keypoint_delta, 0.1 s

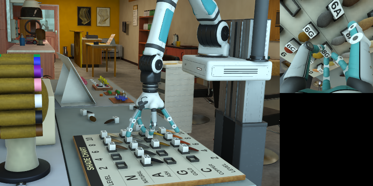R 44 374 1256, 0 100 0, -28 0 96, 28, tips 0 -22 145, 89 -29 145, 13 18 146, -13 18 145, -100 -33 140. Base. Camera 433, 0 18 98, 100 -2 0

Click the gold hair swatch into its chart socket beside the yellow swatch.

R501502501494500514503500485t500520489i499500500m490483490r509483490l499500500 B500500500
